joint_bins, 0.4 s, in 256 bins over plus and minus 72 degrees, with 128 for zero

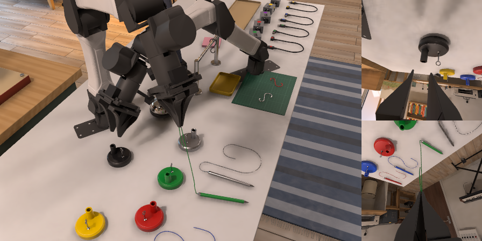R joints 14 2 80 64 94 9, 417 -216 236, 56 7 -82, -8 100 3, 2. L joints 77 52 47 36 94 4, 208 -303 82, 22 -67 -71, 95 31 0, 30. Camera 905 -460 714, -67 34 -66, 47 88 -3

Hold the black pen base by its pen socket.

128 128 128 128 128 128 7 128 132 122 130 128 128 102
